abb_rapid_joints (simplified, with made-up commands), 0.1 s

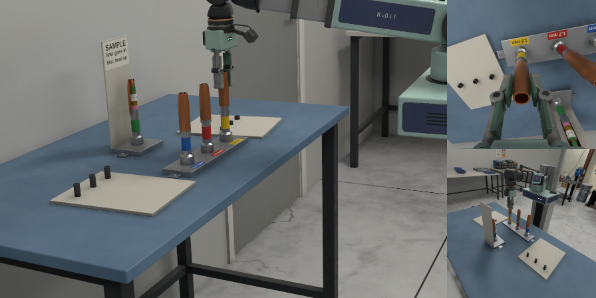R joints -17 100 63 63 0 -99 26, 604 167 1012, 0 0 -100, 15 99 0, 26. Torso joints 651. Camera -205 1782 1388, 43 -85 -29, -90 -44 -5
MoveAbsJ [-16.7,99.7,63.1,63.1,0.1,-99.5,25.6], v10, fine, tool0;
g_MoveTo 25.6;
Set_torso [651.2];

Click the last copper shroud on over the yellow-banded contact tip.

MoveAbsJ [-16.7,99.4,62.8,62.8,0.1,-99.2,25.6], v20, fine, tool0;
g_MoveTo 0.6;
